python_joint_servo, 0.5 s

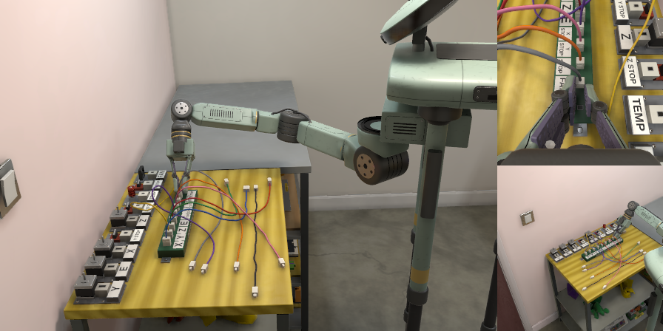R joints 41 89 -77 64 123 -95 -79, 814 42 55, -19 62 -76, 96 29 0, 12. Torso joints 610. Base. Camera 155 1284 754, 30 -86 -42, -95 -31 -5
arm.servo_j([0.719, 1.551, -1.350, 1.121, 2.155, -1.656, -1.376])
arm.gripper.move(0.012)
torso.move(0.610)
base.move(0.000, 0.000, 0.000)

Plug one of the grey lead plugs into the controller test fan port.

arm.servo_j([0.711, 1.555, -1.370, 1.140, 2.118, -1.649, -1.366])
arm.gripper.move(0.000)
